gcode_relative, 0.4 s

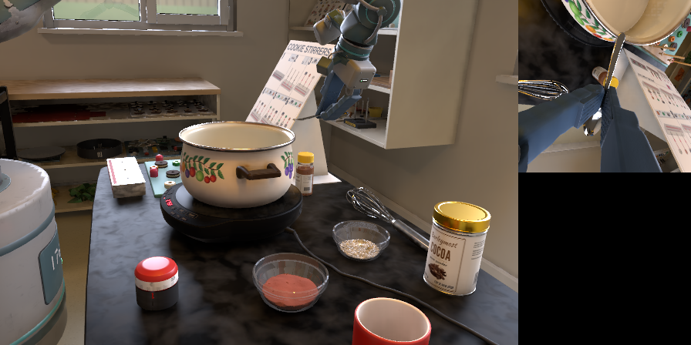R 700 128 218, -10 45 -89, -14 88 46, 4. Base. Camera 284 -710 397, 29 90 -32, 95 -30 2

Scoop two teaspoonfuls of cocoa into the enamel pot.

G91 G1 X-54.9 Y-69.5 Z26.6 A-2.4 B3.6 C-8.9 S0.0
